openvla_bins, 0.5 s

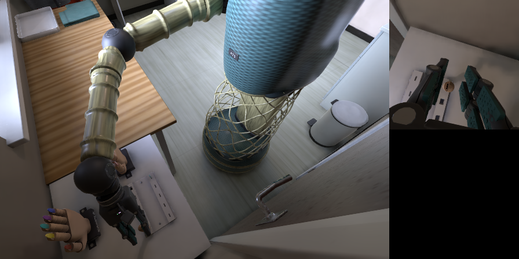R -167 299 545, 30 83 47, -85 45 -26, 31. Base. Camera 759, -2 -52 -86

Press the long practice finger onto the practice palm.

129 138 146 128 128 128 71 128 128 128
